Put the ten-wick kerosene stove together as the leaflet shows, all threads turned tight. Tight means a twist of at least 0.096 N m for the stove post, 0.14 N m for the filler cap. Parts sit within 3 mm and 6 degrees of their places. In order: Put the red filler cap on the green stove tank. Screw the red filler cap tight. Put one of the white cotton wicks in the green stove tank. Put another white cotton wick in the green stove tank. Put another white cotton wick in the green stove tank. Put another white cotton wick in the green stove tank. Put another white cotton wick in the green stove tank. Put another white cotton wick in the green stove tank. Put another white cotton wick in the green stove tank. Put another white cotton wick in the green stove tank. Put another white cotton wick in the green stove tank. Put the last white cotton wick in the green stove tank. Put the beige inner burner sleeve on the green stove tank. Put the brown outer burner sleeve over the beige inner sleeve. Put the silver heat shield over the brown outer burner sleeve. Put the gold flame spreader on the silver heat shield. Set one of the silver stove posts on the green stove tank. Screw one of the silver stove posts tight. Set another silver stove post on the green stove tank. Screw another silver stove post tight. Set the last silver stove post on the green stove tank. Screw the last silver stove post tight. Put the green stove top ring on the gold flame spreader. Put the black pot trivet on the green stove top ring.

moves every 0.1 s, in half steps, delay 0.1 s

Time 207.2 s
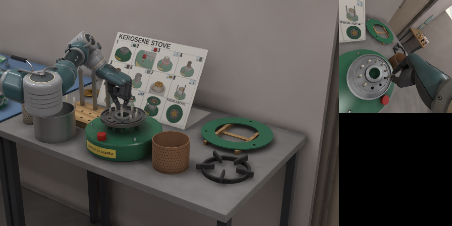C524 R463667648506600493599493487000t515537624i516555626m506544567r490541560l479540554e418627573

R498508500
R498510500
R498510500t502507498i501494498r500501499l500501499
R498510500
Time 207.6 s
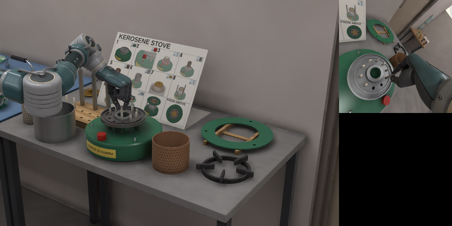C524 R463669649506600493599493487000t515537624i516555626m506544567r490541560l479540554e418627573

R498510500
R498512500
R498512500
R496512500
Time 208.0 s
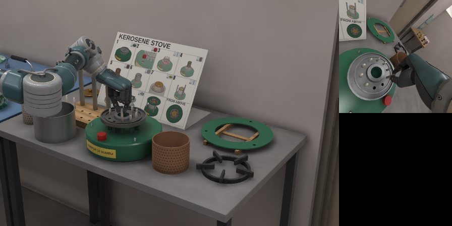C524 R463671649506600493599493487000t516537624i516555626m506544567r490542559l478541553e418627572

R496512500
R498512500
R498512502
R498512502
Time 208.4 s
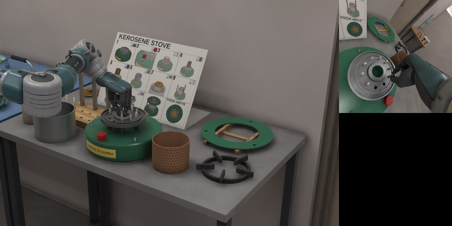C524 R463673648506600493599493487000t516537624i516555626m506544567r490542559l478541553e418628573

R498512500
R498510500
R498510500
R498508500
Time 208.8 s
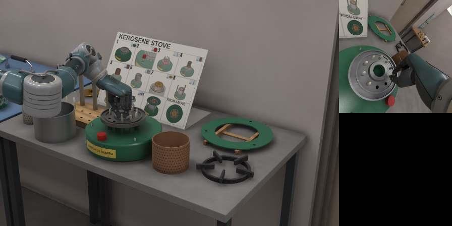C524 R463676649506600493599493487000t516537624i516555626m506544567r490542559l478541553e418628573

hold
hold
hold
Rt500503499i500497499
